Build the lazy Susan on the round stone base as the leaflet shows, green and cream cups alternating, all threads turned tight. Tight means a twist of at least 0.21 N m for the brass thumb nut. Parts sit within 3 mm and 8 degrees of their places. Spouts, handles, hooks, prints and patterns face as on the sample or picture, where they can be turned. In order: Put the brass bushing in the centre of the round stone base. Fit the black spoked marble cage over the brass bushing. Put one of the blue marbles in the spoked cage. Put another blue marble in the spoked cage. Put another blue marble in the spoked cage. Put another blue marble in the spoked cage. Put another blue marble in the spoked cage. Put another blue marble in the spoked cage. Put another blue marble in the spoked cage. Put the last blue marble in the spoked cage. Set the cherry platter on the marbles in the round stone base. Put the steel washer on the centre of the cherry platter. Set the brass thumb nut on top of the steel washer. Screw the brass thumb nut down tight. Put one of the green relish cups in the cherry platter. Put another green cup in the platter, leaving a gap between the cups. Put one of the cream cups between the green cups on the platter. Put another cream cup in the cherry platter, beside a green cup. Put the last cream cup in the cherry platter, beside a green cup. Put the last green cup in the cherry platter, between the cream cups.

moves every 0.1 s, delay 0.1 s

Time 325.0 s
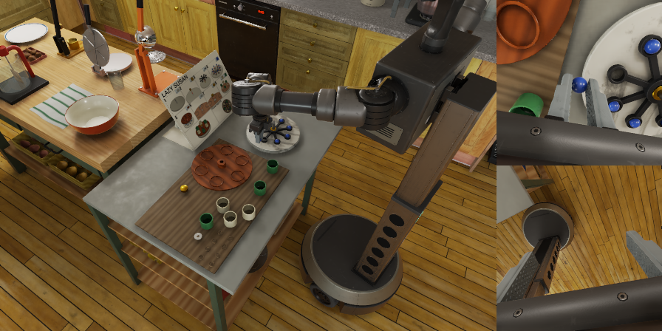C548 R656664610500600500568500573110e716587587 L511767526500600500546500589018e497670471

L515514534
L508517519
L502517507
L499511500
hold
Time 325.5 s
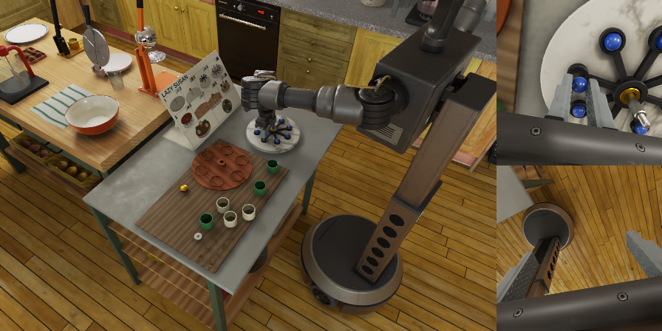C548 R656664610500600500568500573110e716587587 L516774538500600500546500589018e504675486

hold
hold
hold
hold
L500503499
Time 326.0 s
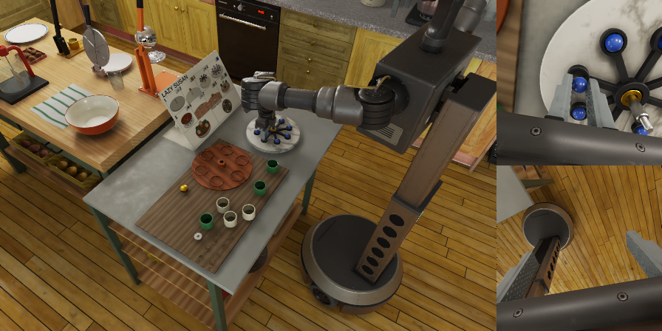C548 R656664610500600500568500573110e716587587 L516775538500600500546500589018e504676486

L500507499
L500509499
L500507500500500500512
L500504500
hold
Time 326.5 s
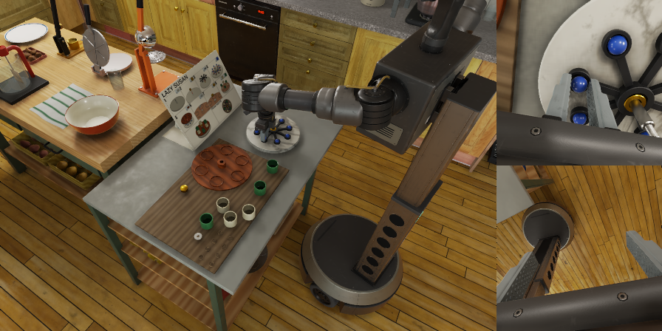C548 R656664610500600500568500573110e716587587 L516778537500600500546500589028e505678486

hold
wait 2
L500492499
L498483498500500500521
L490473492500498500500e490479489
L480471484500496500500e486475479
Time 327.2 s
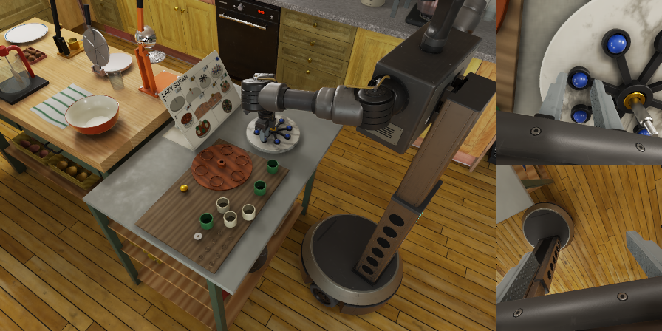C548 R656664610500600500568500573110e716587587 L516775537500600500546500589030e504677485

L467477473500492500500
L459486465500490500500
L454494461500488500500
L453496461500487500500
L454497462500487500500
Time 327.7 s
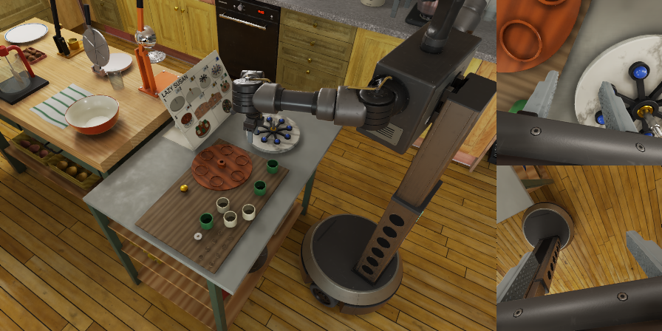C548 R656664610500600500568500573110e716587587 L500766524500600500534500594051e496669470

L454497462500488500500
L454498462500488500500
L455500463500488500500
L461505468500491500500
L469511474499495500500
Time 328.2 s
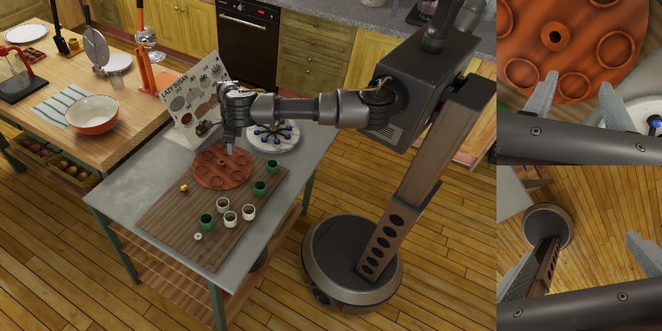C548 R656664610500600500568500573110e716587587 L478765506500600500513500599051e493668454

L482515485499498500500
L493515494
L499510499
L501504501500500501500
hold
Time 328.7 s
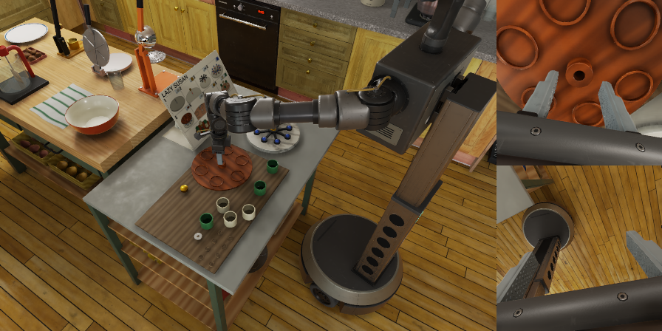C548 R656664610500600500568500573110e716587587 L469771499501600500508500600051e493671452

hold
L500500499
hold
hold
hold
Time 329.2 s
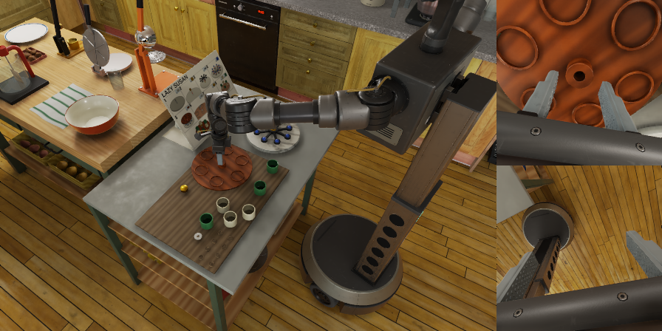C548 R656664610500600500568500573110e716587587 L469771499500600500508500600051e493671452

hold
L500506499e501500501
L500513500
L500520500
L500522500
L500519500
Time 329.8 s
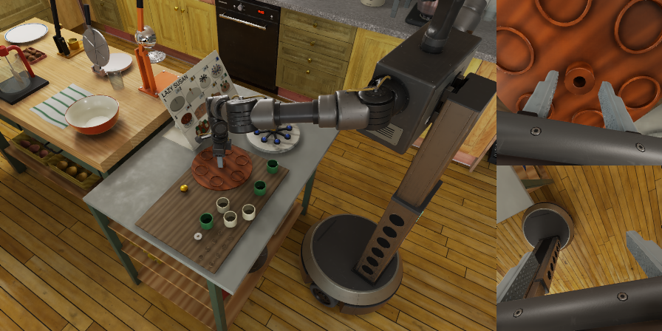C548 R656664610500600500568500573110e716587587 L469776499500600499508500600051e494673454

L500513500
L500506500
hold
hold
L500500500500500500476
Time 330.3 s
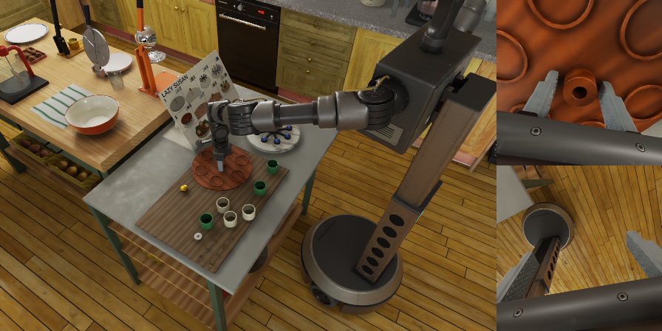C548 R656664610500600500568500573110e716587587 L469781499500600500508500600051e495677455

hold
hold
hold
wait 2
L500491500
L500480500
